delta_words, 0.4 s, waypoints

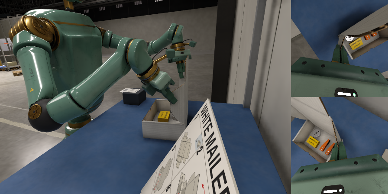R 78 196 524, 55 79 28, 46 -1 -89, 2. L 171 179 804, 12 97 -21, -87 0 -49, 2. Base. Camera 377, -2 33 94, 100 6 0

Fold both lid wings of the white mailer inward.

R left 17 down 8 away 38 cw 34 tipright 6 close 2 L left 30 down 5 near 14 tipnear 4 ccw 35 tipright 5 close 2 B500500500
